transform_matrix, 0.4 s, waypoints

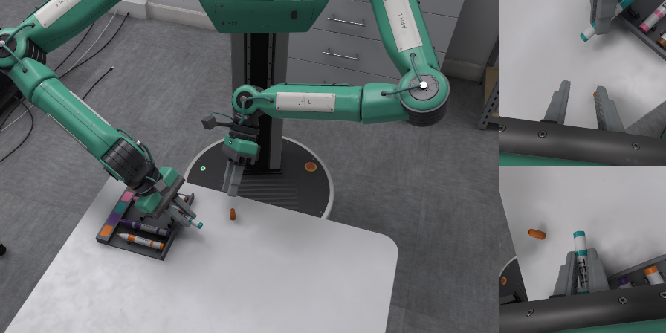R 537 -188 59, 15 58 -80, 82 -53 -22, 13. L 485 -89 99, 62 -24 -74, -78 -30 -55, 32. Base. Camera 1247 -63 1026, -67 2 -74, 2 100 0
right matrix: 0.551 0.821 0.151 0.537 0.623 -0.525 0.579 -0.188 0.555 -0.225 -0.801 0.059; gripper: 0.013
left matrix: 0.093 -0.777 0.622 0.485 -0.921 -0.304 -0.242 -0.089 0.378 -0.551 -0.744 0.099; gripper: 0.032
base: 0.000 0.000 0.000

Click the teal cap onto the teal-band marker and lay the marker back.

right matrix: 0.259 0.944 0.203 0.510 0.720 -0.329 0.611 -0.253 0.644 -0.012 -0.765 0.038; gripper: 0.000
left matrix: 0.452 -0.694 0.561 0.491 -0.661 -0.683 -0.312 -0.086 0.599 -0.230 -0.767 0.074
